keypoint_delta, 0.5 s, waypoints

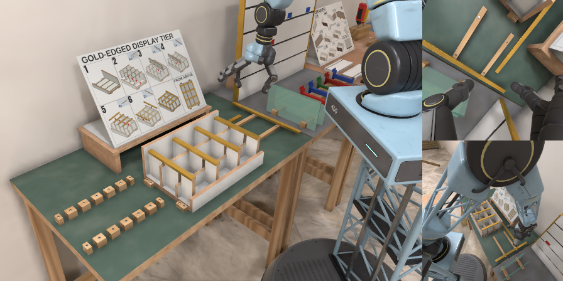R 178 613 1338, -14 99 1, -98 -14 16, 79, tips 0 -52 175, 30 124 157, 0 50 178, -30 125 157. Base. Camera 768, 2 55 84, 100 -3 0

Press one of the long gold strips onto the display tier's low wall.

R506578504497503516486495479t500501500i500500500m500500500r500500500 B500500500
